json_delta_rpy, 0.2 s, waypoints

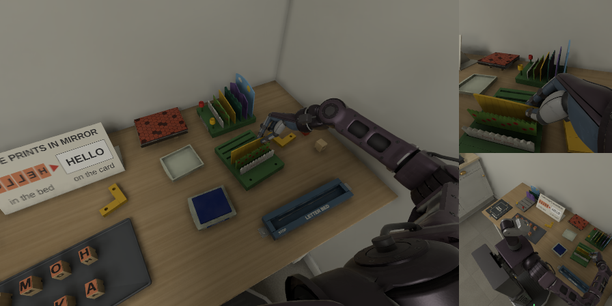R 487 -271 63, -6 66 -75, 99 10 1, 0, tips 13 32 104, 20 43 106, 6 45 105, -8 36 47, -18 35 42. Base. Camera 120 -30 552, 57 -22 -79, -36 -93 0

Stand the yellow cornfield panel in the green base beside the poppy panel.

{"arm": {"position": {"x": -0.1, "y": 0.1, "z": -0.2}, "grip": 0.07, "thumb": {"thumb_x": 0.0, "thumb_y": -4.0, "thumb_z": 0.0}, "index": {"index_x": -0.1, "index_y": 4.4, "index_z": 1.0}, "middle": {"middle_x": 0.0, "middle_y": 4.0, "middle_z": -0.1}, "ring": {"ring_x": -0.1, "ring_y": 0.2, "ring_z": 0.0}, "little": {"little_x": 0.3, "little_y": 0.0, "little_z": -0.1}}, "base": {"forward": 0.0, "left": 0.2, "turn_left": 0.0}}
